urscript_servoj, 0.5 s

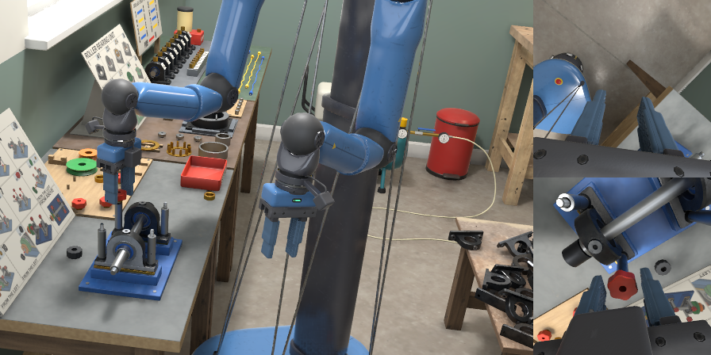R joints -8 9 97 0 -106 -100, 483 -156 133, 0 0 -100, 95 32 0, 45. L joints 10 -4 120 0 -108 -119, 419 277 179, 13 2 -99, 94 -32 12, 40. Torso joints 781. Base. Camera 1267 1032 832, -66 -63 -41, -72 69 9
servoj([-0.1475, 0.1539, 1.6959, 0.0002, -1.8510, -1.7503]) # right
rq_move(134) # right
servoj([0.1801, -0.0663, 2.0953, 0.0033, -1.8918, -2.0789]) # left
rq_move(145) # left
set_torso([0.781])
set_base([0.000, 0.000, 0.0000])

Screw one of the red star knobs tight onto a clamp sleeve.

servoj([-0.1486, 0.1559, 1.6945, -0.0018, -1.8527, -2.8066]) # right
rq_move(172) # right
